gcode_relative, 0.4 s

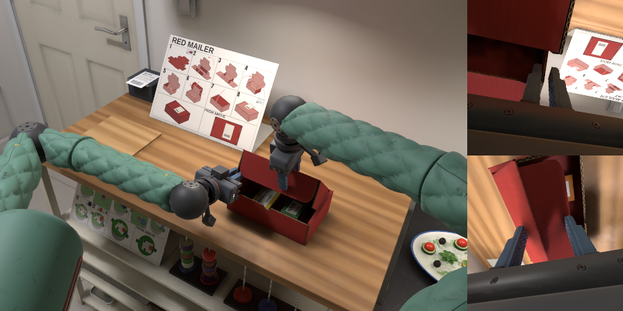R 753 -69 156, 24 -1 -97, -97 4 -24, 55. L 737 70 110, 96 -5 -27, 6 100 2, 12. Base. Camera -3 -335 817, 69 39 -61, 52 -85 4

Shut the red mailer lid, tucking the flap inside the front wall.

T1 G91 G1 X-4.8 Y-1.2 Z-12.5 A-0.4 B-6.0 C0.8 S52.2
T2 G91 G1 X-36.1 Y13.6 Z12.1
